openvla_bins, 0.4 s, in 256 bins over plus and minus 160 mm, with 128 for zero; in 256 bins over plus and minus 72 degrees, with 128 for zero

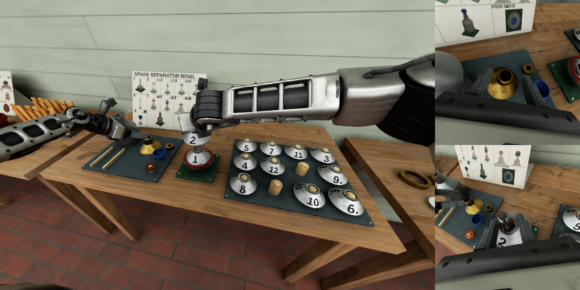R -72 -61 483, -29 5 96, 93 -24 29, 37. L -327 -49 619, 50 14 85, 76 41 -51, 60. Camera 443, 0 -78 -63

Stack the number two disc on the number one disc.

128 152 148 128 128 128 0 128 128 128 128 128 128 138
